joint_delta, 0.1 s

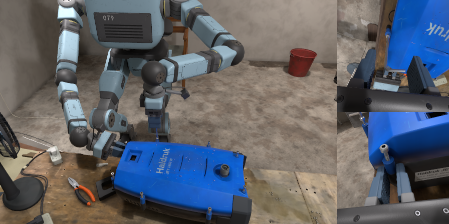R joints 45 -3 -44 46 -78 54 -85, 708 126 101, 6 96 -27, 100 -6 0, 15. L joints 70 35 -70 84 -107 97 -43, 682 248 243, 0 0 -100, 100 4 0, 52. Torso joints 151. Camera 1342 374 742, -81 -10 -57, -12 99 -1

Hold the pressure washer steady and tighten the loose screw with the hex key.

R500500500500500500498485 L478493535500478519783500
